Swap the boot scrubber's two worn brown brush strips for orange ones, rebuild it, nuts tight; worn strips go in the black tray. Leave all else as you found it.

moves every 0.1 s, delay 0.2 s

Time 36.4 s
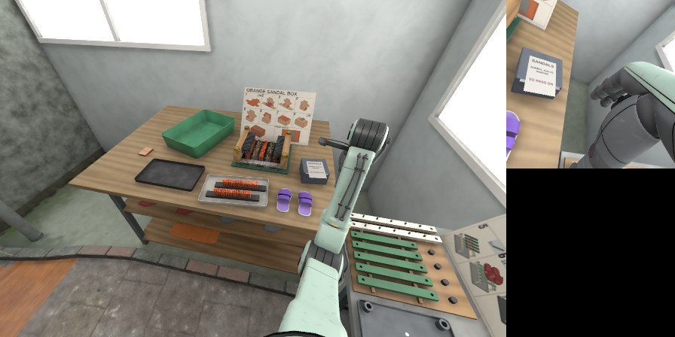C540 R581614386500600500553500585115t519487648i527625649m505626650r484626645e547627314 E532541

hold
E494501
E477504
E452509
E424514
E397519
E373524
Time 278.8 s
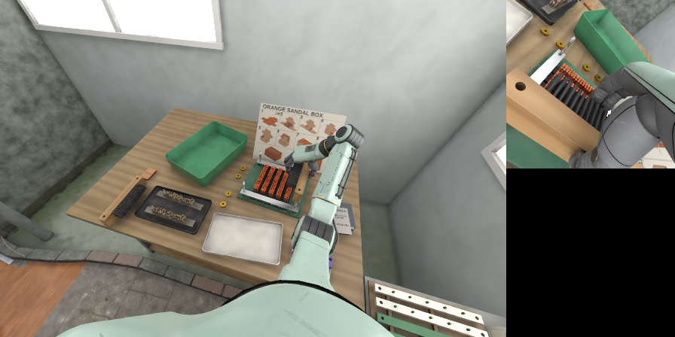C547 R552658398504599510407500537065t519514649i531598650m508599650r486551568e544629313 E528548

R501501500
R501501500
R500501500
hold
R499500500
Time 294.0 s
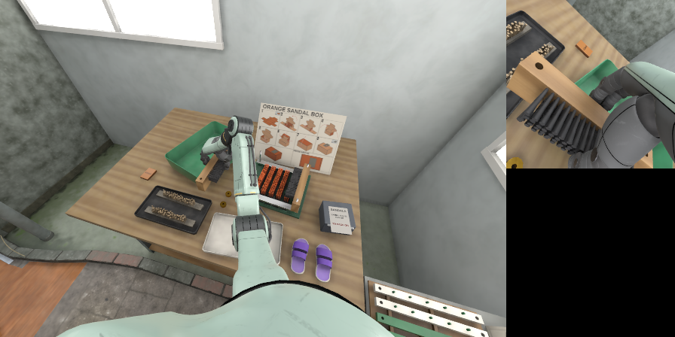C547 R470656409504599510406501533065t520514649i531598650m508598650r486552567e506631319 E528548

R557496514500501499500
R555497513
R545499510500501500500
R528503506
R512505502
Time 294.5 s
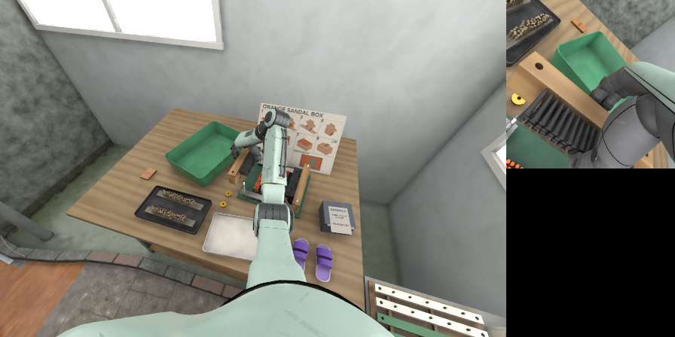C547 R498655416505600509406502534065t520514649i531598650m508598650r486552567e518625324 E528548

hold
R500499500
hold
hold
R500499497501501499500
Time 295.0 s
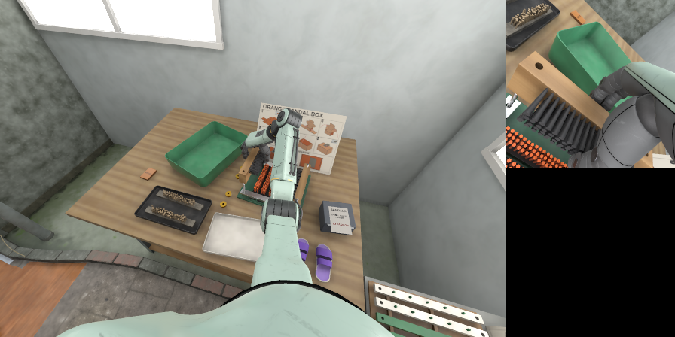C547 R506656418505600509406501535065t520514649i531598650m508598650r486552567e522623326 E528548

R499500495501502498500
R499501496
R499502499
R500502501
hold
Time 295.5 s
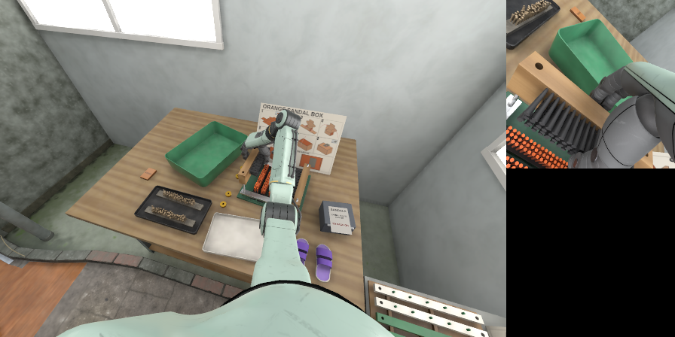C547 R506657417507599509407503537065t520514649i531598650m508598650r486552567e521625324 E528548

R500500500
R499500499
hold
R500500498
R501500499
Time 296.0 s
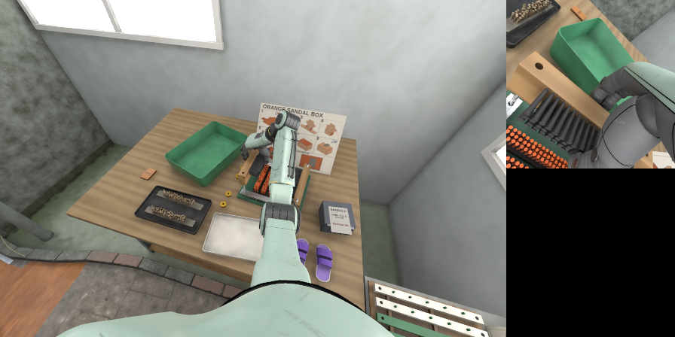C547 R506658417507599509407503537065t520514649i531598650m508598650r486552567e521626324 E528548

R502500500
R501500500
R500501500
hold
hold
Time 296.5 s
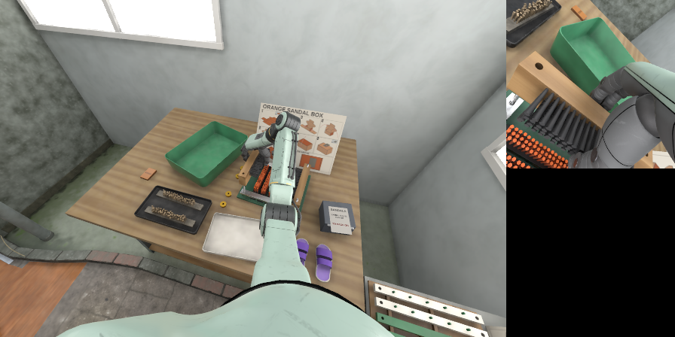C547 R506659416507599509407503537065t519514649i531598650m508598650r486552567e521626323 E528548

hold
R500504500
R500508500
R499510499
R499507499
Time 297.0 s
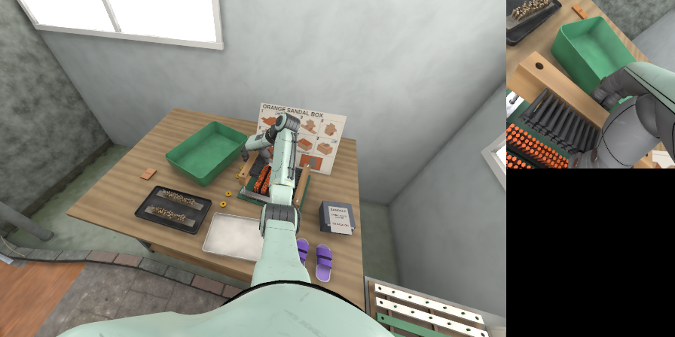C547 R506661417507599509407503537065t519514649i531598650m508598650r486552567e521626323 E528548

R500504499
hold
hold
R500499500
R500500500
R500508500
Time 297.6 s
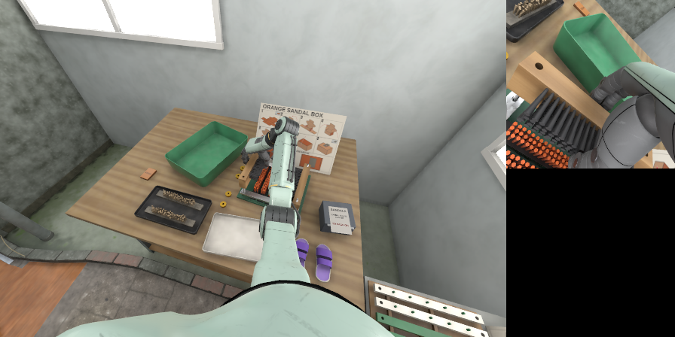C547 R506664416507599509407503537065t519514649i531598650m508598650r486552567e521627322 E528548

R500517499
R501522499
R501521500
R501516500501501500500
R500511499
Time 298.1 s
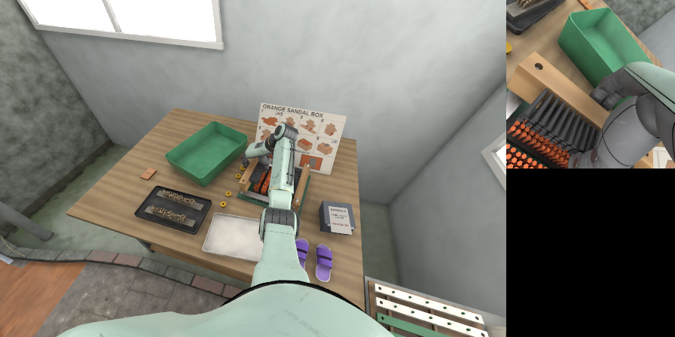C547 R506673417507599509407503537065t519514649i531598650m508598650r486552567e521629321 E528548

R500505499
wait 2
R501500500t501513499i500493500m499493499
Rt500501500i500500501m500499500
R500500500500500500500t500499500i500501500m500501500
hold
Rt500499500i500501499m500501500
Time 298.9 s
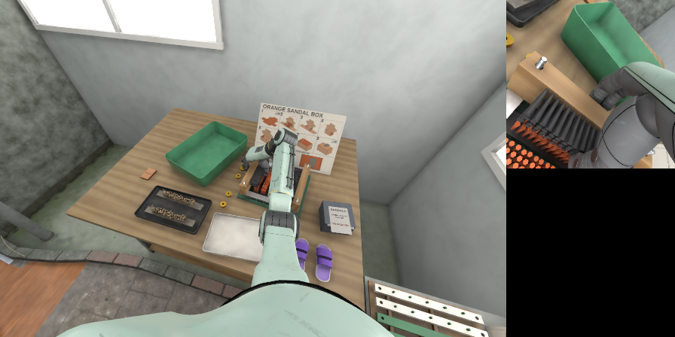C547 R507676417506599510407502537067t519513649i531599650m508599650r486552567e521630320 E528548

Ri500501500m500501500
Rt500496500i500505500m500505500r500500501
Rt500492500i500508500m500508500r500498505
Rr500499506
Rt500496500r500499506
Rr500499506
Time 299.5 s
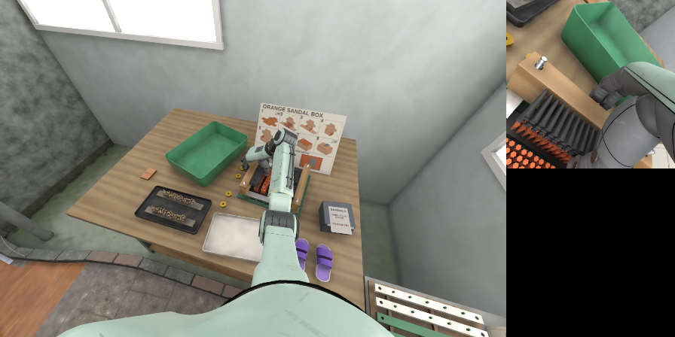C547 R506676417506599510407502537077t519508649i531604650m508604650r486552569e521630320 E528548

Rr500498505
Rr500498505
hold
hold
hold
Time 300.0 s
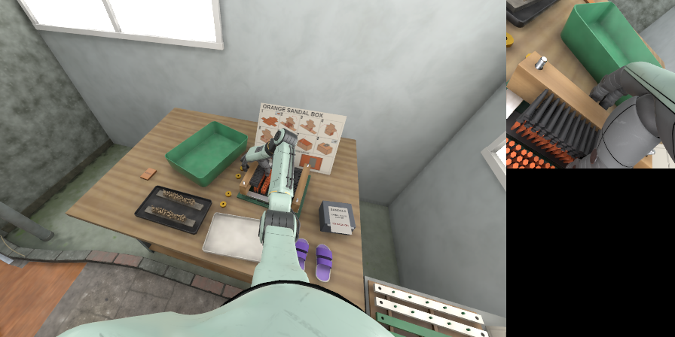C547 R506676417507599510407502537085t519504649i531608650m508608650r486549578e521630320 E528548

R500493500
R500481500
R500475500
R500476499
R500482500
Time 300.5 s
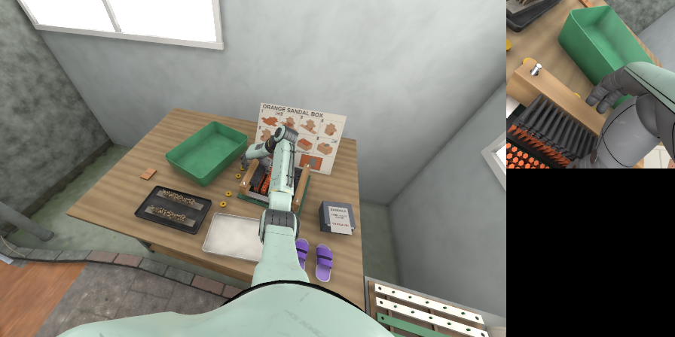C547 R506671417507599510407502537085t519504649i531608650m508608650r486548580e521629320 E528548

hold
R500499500
hold
hold
Ri499501500m500499500
Rt501496501i497505501m499485496
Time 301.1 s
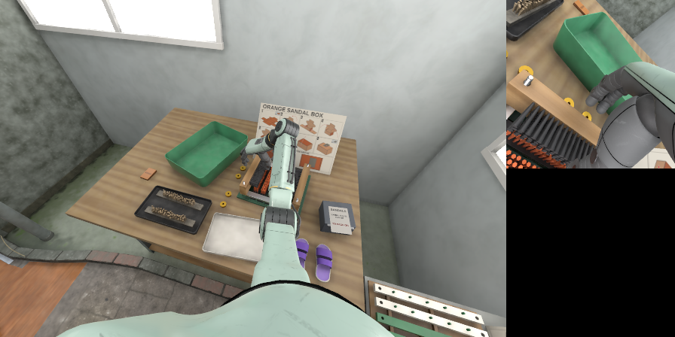C547 R506665416507599510407502537085t519504649i531608650m508608650r486548580e521628322 E528548

Rt501490500i493511500m498459478
Rt500486499i492514499m499451456
Rt500487498i492511498m500461451
Ri495506498m501483465
Rm501495485
Rm501498492
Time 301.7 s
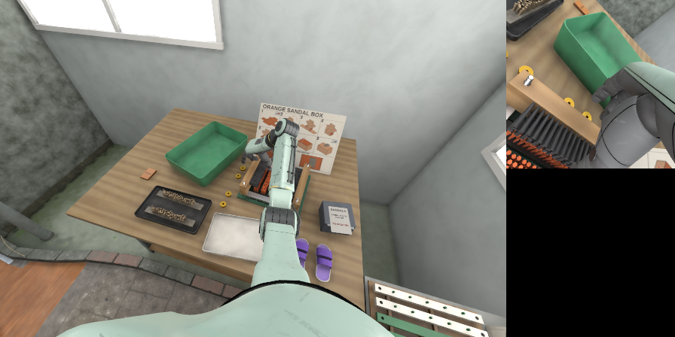C547 R506665416507599510407502537081t519491648i523624649m507557609r486548580e521628322 E528548

Rm500500495
Rt500502501i499500500m500500496
R499498501500502500500t500509501i499497500
R498495503500504501500t500512501i500493500
R494495507499510501500t500513501i500491500
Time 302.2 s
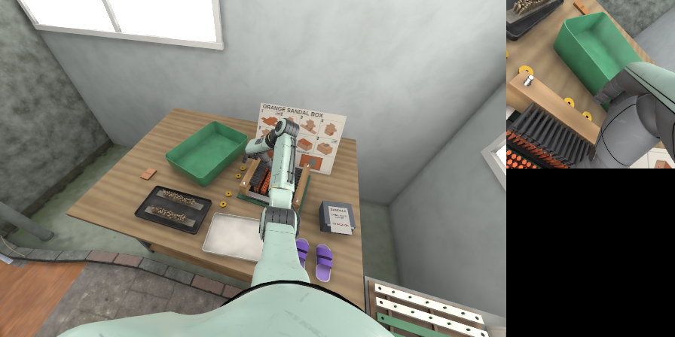C547 R506665416507599510407502537081t520487647i520621650m508552590r486548580e521628322 E528548

R490497511499517501500t500512500i500490500
R488499514499521502500t500511500i500490500
R487500515500522503500t500512500i500489500
R487499515500523502500t500511500i500489500
R487500514500523502500t500511500i500489500
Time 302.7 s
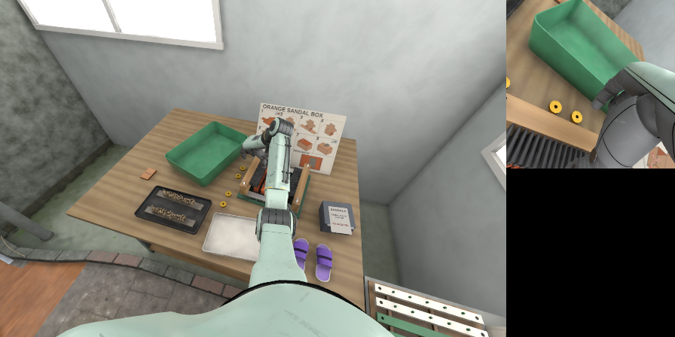C547 R503663421506600506419501559056t520505649i520608650m508552590r486548580e518629321 E528548

R487500514500522502500t500510500i500489500
R488500514499521502500t500509500i500489500
R488501514499521502500t500508500i500495500
R489504514500521501500t500502500i500495500
R489508513500520501500t500503500
